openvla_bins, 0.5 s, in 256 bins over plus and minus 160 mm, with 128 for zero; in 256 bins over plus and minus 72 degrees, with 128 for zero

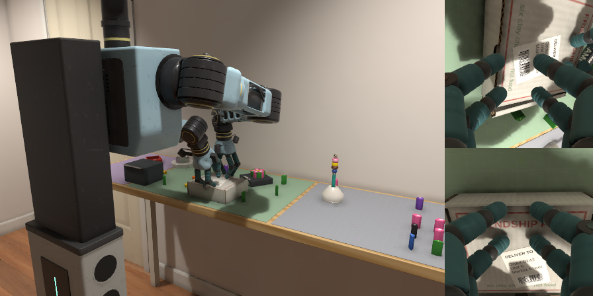R 12 95 1271, 4 96 28, 82 13 -56, 20, tips 19 -18 131, 19 18 131, -19 19 131, -19 -18 131. L -39 106 1164, 22 73 65, 35 -68 64, 25, tips 18 20 131, 19 -20 131, -19 -20 131, -19 21 131. Base. Camera 1245, -1 -97 -22

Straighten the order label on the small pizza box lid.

128 128 128 128 128 128 45 128 128 128 128 128 128 128 128 128 128 128 128 135 131 137 130 124 126 0 128 120 126 128 139 124 128 140 125 128 117 124 128 128 128
